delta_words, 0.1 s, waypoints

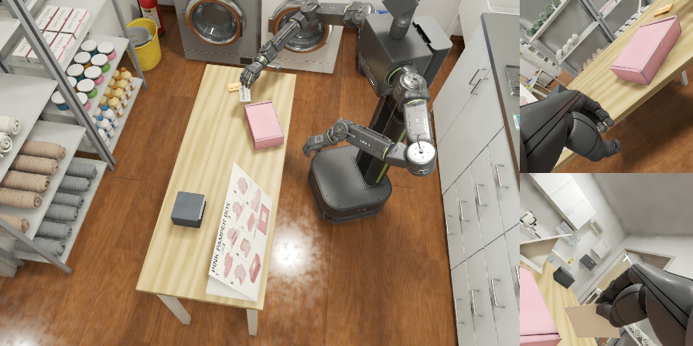R -40 1296 1247, -40 67 -63, -33 -74 -58, 0, tips 13 35 103, 18 43 105, 3 42 104, -11 57 105, -25 64 93. L 231 1314 904, -1 100 0, 99 1 -12, 20, tips 12 -23 105, 17 -55 106, 3 -55 105, -11 -56 103, -23 -58 92. Base. Camera 1448, 1 86 52, 100 -1 0

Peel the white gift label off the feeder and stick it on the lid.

R right 18 near 18 ccw 8 tipleft 6 open 1t505529482i498481490m501490494l500500500 L left 40 up 2 away 27 tipaway 3 cw 1 tipleft 5 close 1t500500500i500500500m500499501r500500500l500500500 B500499500
